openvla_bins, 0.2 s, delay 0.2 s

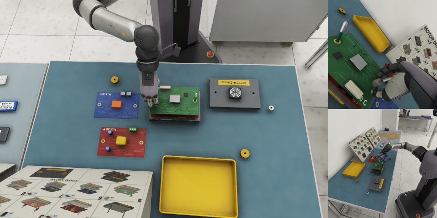R -31 -38 758, 5 36 93, -5 93 -36, 29, tips 12 18 105, 20 60 106, 6 60 105, -8 34 55. Base. Camera 775, -5 -36 -93

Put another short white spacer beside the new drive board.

128 128 128 128 128 128 53 128 129 128 128 127 127 128 127 128 128 128 128 128 128 128
